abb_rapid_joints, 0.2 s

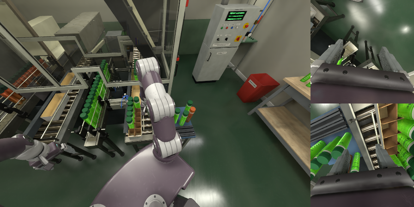R joints 25 35 19 112 -16 12 38, 371 -349 313, 1 -7 -100, 75 66 -4, 66. L joints 4 14 21 107 0 38 -4, 411 214 441, 0 0 -100, 0 100 0, 94. Torso joints 977. Base. Head -45 52. Camera -4 -54 1041, 43 -44 -79, -71 -71 0
T_ROB_R: MoveAbsJ [25.4,35.0,18.8,112.3,-15.6,11.9,38.1], vmax, fine, tool0;
T_ROB_R: g_MoveTo 65.7;
T_ROB_L: MoveAbsJ [4.2,13.9,21.3,107.2,0.1,37.6,-4.3], vmax, fine, tool0;
T_ROB_L: g_MoveTo 94.0;
Set_torso [976.7];
Set_base [0.0,0.0,0.0];
Set_head [-45.0,52.0];

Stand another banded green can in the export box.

T_ROB_R: MoveAbsJ [35.1,40.0,15.5,110.9,-7.6,13.1,17.0], vmax, fine, tool0;
T_ROB_L: MoveAbsJ [4.1,14.0,21.3,107.2,0.0,37.6,-4.1], vmax, fine, tool0;
Set_base [0.1,0.0,0.0];
